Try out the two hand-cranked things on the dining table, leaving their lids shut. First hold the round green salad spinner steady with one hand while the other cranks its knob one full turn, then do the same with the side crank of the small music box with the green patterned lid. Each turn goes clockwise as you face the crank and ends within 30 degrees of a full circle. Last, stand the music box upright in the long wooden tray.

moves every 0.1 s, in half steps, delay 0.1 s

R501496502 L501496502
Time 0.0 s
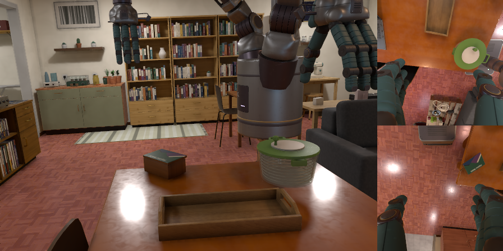C513 R427495600500600500523500403202t500381732i537616735m500616735r463616735e510373668 L598516463500600500478500598202t500620732i537383734m500383734r463383734e614353544

R511504499499502498500 L499496502
R526514491498504493500 L498496499
R546530480497506489500 L494496498
R563544471496508484500 L491494495
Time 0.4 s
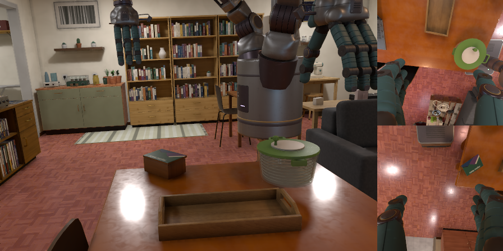C513 R432498597505600498520497402202t500381732i537616735m500616735r463616735e509374667 L598515462500600501478499598202t500620732i537383734m500383734r463383734e614353544

R575554464496510480500 L488494492499500498500
R580558461497512476500 L484494491
R582558462495514475500 L478494489
R582560462495514475500 L474496488499500498500
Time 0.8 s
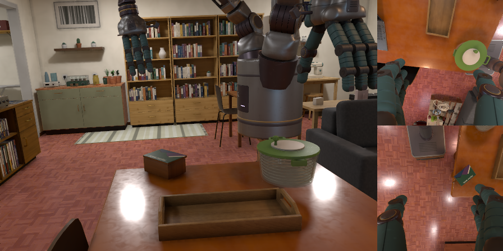C513 R448511589519598495511493401202t500381732i537616735m500616735r463616735e506379664 L594515460501600500478500597202t500620732i537383734m500383734r463383734e612354542

R582558462493512475500 L472500488
R583558460493512473500 L468504488497500495500
R583560460493514473500 L465512492497500495500
R582560462493514473500 L465520498497500495500
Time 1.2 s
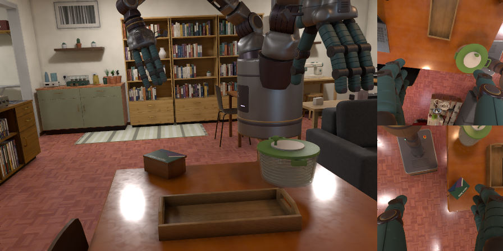C513 R466523580536593490500489401202t500381732i537616735m500616735r463616735e501386661 L587517457505600500477501597202t500620732i537383734m500383734r463383734e608356539

R582560462493514475500 L471526506497500495500
R584560462493514475500 L480528513495500494500
R584560462491514474500 L484532518495502494500
R584560462491514472500e467562484 L489532522497502495500
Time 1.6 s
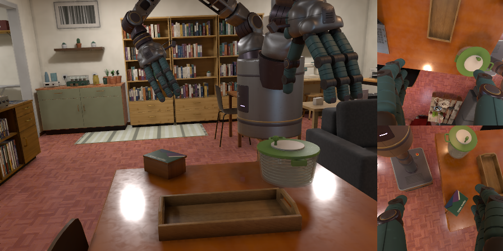C513 R483536571550585482488487402202t500381732i537616735m500616735r463616735e495396658 L582523458509600498478504597202t500620732i537383734m500383734r463383734e603358536

R582560462493514473500e467566484 L491534524
R583562460493516475500e466570488 L495532524499500498500
R583562460493516475500 L496532526497500497500
R584562462493516475500 L498530529497500495500
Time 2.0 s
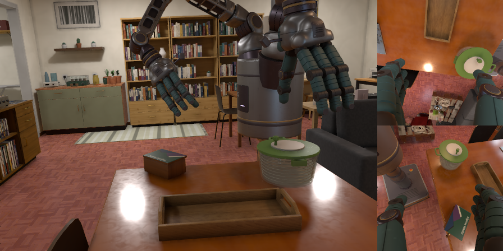C513 R501549562563573474475487404202t500381732i537616735m500616735r463616735e489409655 L580531463512599496478506597202t500620732i537383734m500383734r463383734e599360534

R584560462493514475500 L500532529
R585562460491516474500 L500532527499500498500
R585562460491516474500 L503530526499500498500
R582562462493516475500 L503526526499500498500
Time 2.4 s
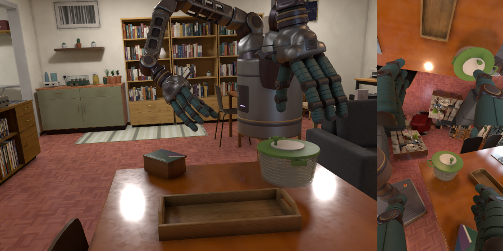C513 R518562553572559465464489407202t500381732i537616735m500616735r463616735e483426654 L580539468515599495478508597202t500620732i537383734m500383734r463383734e595362532

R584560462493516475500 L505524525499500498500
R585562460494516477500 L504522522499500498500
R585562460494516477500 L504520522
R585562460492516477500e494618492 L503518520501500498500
